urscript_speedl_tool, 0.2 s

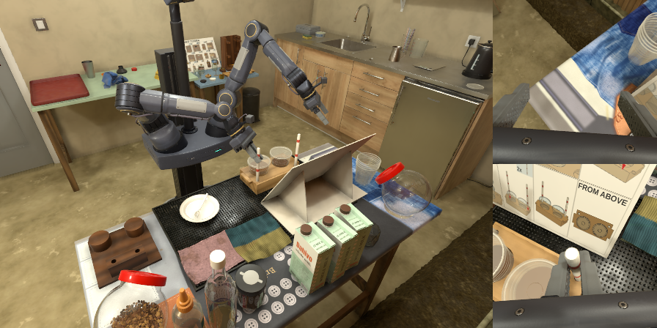R 50 611 901, 62 73 -29, -42 0 -91, 11. L 367 576 1197, 65 74 -14, -21 0 -98, 104. Base. Camera 782, 0 58 82, 100 0 0

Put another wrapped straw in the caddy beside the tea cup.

speedl(in_tool([0.000, 0.000, 0.000, 0.00, 0.00, 0.00]), a=5) # right
rq_move(172) # right
speedl(in_tool([0.000, 0.000, 0.000, 0.00, 0.00, 0.00]), a=5) # left
rq_move(13) # left
set_base([0.000, 0.000, 0.00])
